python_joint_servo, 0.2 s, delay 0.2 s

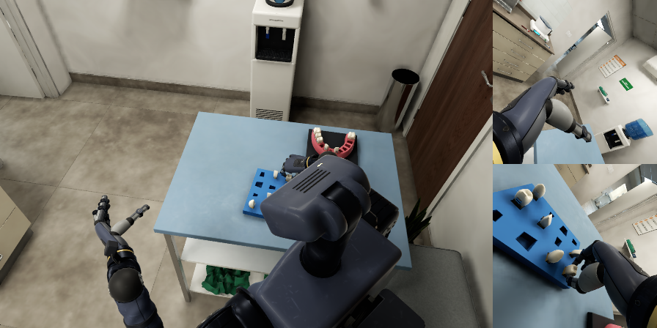R joints -1 16 28 110 43 -78 -57, 477 -400 898, 26 -17 -95, 82 55 13, 10, tips 15 29 124, 15 64 125, 7 44 73, -10 40 65, -21 39 58. L joints 11 18 15 139 40 -66 87, 510 217 1228, 58 -81 -5, -81 -58 5, 96, tips 15 12 123, 21 -106 124, 4 -106 125, -13 -107 122, -28 -104 102. Torso joints 766. Base. Camera -101 321 1997, 50 -43 -75, -64 -77 1
right.servo_j([-0.011, 0.281, 0.495, 1.927, 0.756, -1.355, -0.990])
right.gripper.move(0.010)
right.move_thumb(0.015, 0.029, 0.124)
right.move_index(0.015, 0.064, 0.125)
right.move_middle(0.007, 0.044, 0.073)
right.move_ring(-0.010, 0.040, 0.065)
right.move_little(-0.021, 0.039, 0.058)
left.servo_j([0.197, 0.316, 0.253, 2.432, 0.692, -1.151, 1.510])
left.gripper.move(0.096)
left.move_thumb(0.015, 0.012, 0.123)
left.move_index(0.021, -0.106, 0.124)
left.move_middle(0.004, -0.106, 0.125)
left.move_ring(-0.013, -0.107, 0.122)
left.move_little(-0.028, -0.104, 0.102)
torso.move(0.766)
base.move(0.000, 0.000, 0.000)

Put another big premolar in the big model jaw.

right.servo_j([0.023, 0.307, 0.508, 1.973, 0.763, -1.429, -0.943])
right.gripper.move(0.000)
right.move_thumb(0.017, 0.047, 0.118)
right.move_index(0.018, 0.047, 0.119)
right.move_middle(0.007, 0.044, 0.068)
right.move_ring(-0.010, 0.040, 0.060)
right.move_little(-0.020, 0.040, 0.054)
left.servo_j([0.198, 0.317, 0.253, 2.432, 0.692, -1.152, 1.511])
